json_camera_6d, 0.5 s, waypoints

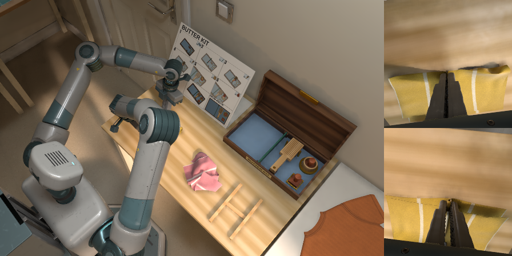R -210 5 1457, 22 34 91, -67 -63 39, 8. L -123 -62 1496, -18 66 73, 67 63 -40, 2. Base. Camera 1259, -2 -52 -85
{"right": {"position": [-0.210, 0.005, 1.457], "rotation": [-0.710, 0.698, -0.089, -0.669, -0.630, 0.395], "gripper": 0.008}, "left": {"position": [-0.123, -0.062, 1.496], "rotation": [0.721, -0.420, 0.551, 0.669, 0.628, -0.397], "gripper": 0.002}, "base": [0.000, 0.000, 0.000]}

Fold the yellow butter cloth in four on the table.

{"right": {"position": [-0.214, -0.039, 1.379], "rotation": [-0.657, 0.743, -0.124, -0.726, -0.581, 0.368], "gripper": 0.004}, "left": {"position": [-0.134, -0.110, 1.420], "rotation": [0.666, -0.467, 0.582, 0.726, 0.583, -0.364], "gripper": 0.000}, "base": [0.000, 0.000, 0.000]}
